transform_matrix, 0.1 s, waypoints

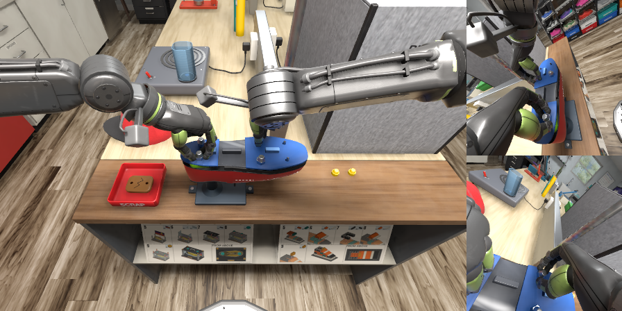R 475 -61 1005, 5 0 -100, 98 -20 4, 11, tips 15 33 124, 24 59 126, 6 59 125, -10 41 56, -22 42 51. L 424 76 1005, 0 -3 -100, -41 91 -3, 11, tips 16 -34 124, 24 -61 125, 6 -59 125, -10 -42 56, -22 -41 51. Base. Head 0 50. Camera 101 0 1387, 64 0 -77, 0 -100 0
right matrix: 0.204 0.978 0.045 0.475 0.979 -0.204 -0.002 -0.061 0.007 0.045 -0.999 1.005; gripper: 0.011; thumb: 0.015 0.033 0.124; index: 0.024 0.059 0.126; middle: 0.006 0.059 0.125; ring: -0.010 0.041 0.056; little: -0.022 0.042 0.051
left matrix: -0.914 -0.406 -0.004 0.424 -0.405 0.914 -0.034 0.076 0.017 -0.030 -0.999 1.005; gripper: 0.011; thumb: 0.016 -0.034 0.124; index: 0.024 -0.061 0.125; middle: 0.006 -0.059 0.125; ring: -0.010 -0.042 0.056; little: -0.022 -0.041 0.051
base: 0.000 0.000 0.000
head: -0.001 0.872

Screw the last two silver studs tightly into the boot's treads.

right matrix: 0.486 0.873 0.038 0.474 0.874 -0.485 -0.021 -0.060 0.000 0.043 -0.999 1.006; gripper: 0.000; thumb: 0.017 0.048 0.119; index: 0.022 0.050 0.123; middle: 0.006 0.051 0.122; ring: -0.010 0.043 0.055; little: -0.022 0.041 0.052
left matrix: -0.995 -0.099 -0.010 0.424 -0.098 0.994 -0.040 0.076 0.014 -0.039 -0.999 1.005; gripper: 0.000; thumb: 0.014 -0.044 0.121; index: 0.023 -0.055 0.123; middle: 0.006 -0.054 0.123; little: -0.021 -0.041 0.052
head: 0.008 0.869
